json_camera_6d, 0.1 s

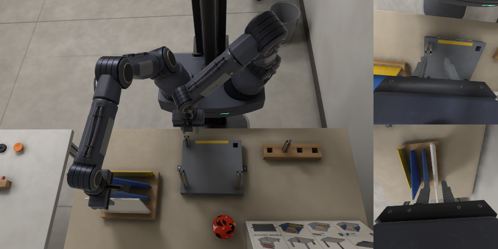R -246 237 992, 9 45 89, -4 89 -45, 27. L 15 22 1168, 9 46 88, 99 -1 -10, 40. Base. Camera 2072, -9 -46 -89
{"right": {"position": [-0.246, 0.237, 0.992], "rotation": [0.995, -0.004, -0.102, -0.043, 0.891, -0.453], "gripper": 0.027}, "left": {"position": [0.015, 0.022, 1.168], "rotation": [0.038, -0.889, 0.456, 0.995, -0.009, -0.100], "gripper": 0.040}, "base": [0.000, 0.000, 0.000]}

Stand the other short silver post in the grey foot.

{"right": {"position": [-0.246, 0.237, 0.992], "rotation": [0.995, -0.003, -0.100, -0.043, 0.891, -0.453], "gripper": 0.027}, "left": {"position": [0.064, 0.022, 1.156], "rotation": [0.037, -0.891, 0.453, 0.995, -0.010, -0.101], "gripper": 0.040}, "base": [0.000, 0.000, 0.000]}
